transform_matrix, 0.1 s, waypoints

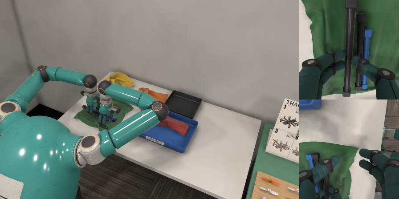R 385 -125 79, -1 0 -100, -100 1 1, 36, tips 0 -27 145, 12 27 147, -12 26 147. L 460 -1 46, 11 0 -99, 98 -15 11, 8, tips 0 12 145, 12 -14 146, -12 -14 146. Base. Camera -546 -745 1163, 71 29 -64, 42 -91 5
right matrix: -0.009 -1.000 -0.011 0.385 -1.000 0.009 -0.004 -0.125 0.004 0.011 -1.000 0.079; gripper: 0.036; thumb: 0.000 -0.027 0.145; index: 0.012 0.027 0.147; middle: -0.012 0.026 0.147
left matrix: 0.145 0.983 0.109 0.460 0.989 -0.146 0.001 -0.001 0.017 0.108 -0.994 0.046; gripper: 0.008; thumb: 0.000 0.012 0.145; index: 0.012 -0.014 0.146; middle: -0.012 -0.014 0.146
base: 0.000 0.000 0.000

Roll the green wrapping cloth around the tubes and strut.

right matrix: -0.003 -1.000 -0.005 0.385 -1.000 0.003 -0.009 -0.125 0.009 0.005 -1.000 0.079; thumb: 0.000 -0.028 0.145; index: 0.012 0.026 0.147; middle: -0.012 0.027 0.147
left matrix: 0.090 0.988 0.126 0.459 0.996 -0.091 -0.003 -0.013 0.009 0.125 -0.992 0.036; gripper: 0.000; thumb: 0.000 -0.003 0.138; index: 0.012 -0.003 0.141; middle: -0.012 -0.002 0.141
